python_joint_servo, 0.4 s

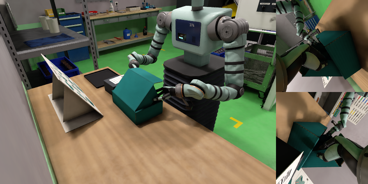R joints 12 20 -18 117 72 -51 -99, 475 -60 905, 91 28 -30, -29 96 1, 0, tips 14 35 103, 19 46 106, 4 45 104. L joints 6 18 2 116 94 -71 -110, 475 162 903, 91 -27 -31, 29 96 1, 0, tips 13 -32 103, 18 -42 105, 3 -42 103. Torso joints 252. Base. Camera 903 699 1355, -46 -72 -52, -83 56 -4
right.servo_j([0.208, 0.347, -0.322, 2.033, 1.253, -0.898, -1.734])
right.gripper.move(0.000)
right.move_thumb(0.014, 0.035, 0.103)
right.move_index(0.019, 0.046, 0.106)
right.move_middle(0.004, 0.045, 0.104)
left.servo_j([0.108, 0.308, 0.033, 2.017, 1.634, -1.232, -1.927])
left.gripper.move(0.000)
left.move_thumb(0.013, -0.032, 0.103)
left.move_index(0.018, -0.042, 0.105)
left.move_middle(0.003, -0.042, 0.103)
torso.move(0.252)
base.move(0.000, 0.000, 0.000)

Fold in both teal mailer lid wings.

right.servo_j([0.211, 0.347, -0.325, 2.032, 1.253, -0.906, -1.726])
right.gripper.move(0.004)
right.move_thumb(0.014, 0.032, 0.103)
right.move_index(0.019, 0.048, 0.106)
right.move_middle(0.004, 0.049, 0.104)
left.servo_j([0.111, 0.310, 0.030, 2.015, 1.635, -1.236, -1.920])
left.move_thumb(0.016, -0.052, 0.095)
left.move_index(0.015, -0.024, 0.096)
left.move_middle(0.003, -0.041, 0.103)
